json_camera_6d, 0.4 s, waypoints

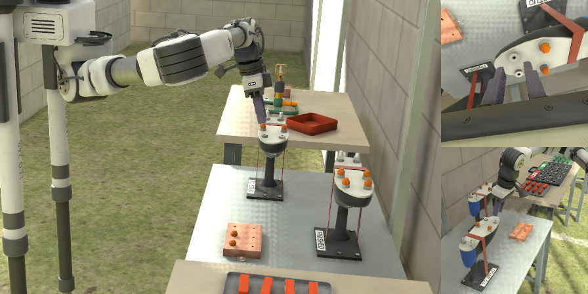R 107 -80 1622, 23 90 36, 10 -39 91, 29. Base. Camera 1390, 5 -94 -32
{"arm": {"position": [0.107, -0.080, 1.622], "rotation": [-0.969, 0.173, 0.177, 0.097, -0.393, 0.914], "gripper": 0.029}, "base": [0.000, 0.000, 0.000]}

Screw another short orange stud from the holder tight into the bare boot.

{"arm": {"position": [0.079, -0.007, 1.532], "rotation": [-0.684, 0.532, -0.498, -0.572, 0.032, 0.819], "gripper": 0.029}, "base": [0.000, 0.000, 0.000]}
